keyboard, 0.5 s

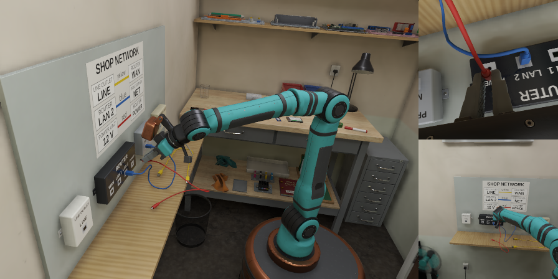R -185 542 915, -73 67 11, -15 0 -99, 11. Camera 713, 3 44 90, 100 -7 0

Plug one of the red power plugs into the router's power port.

> a5 f15 w1 x10
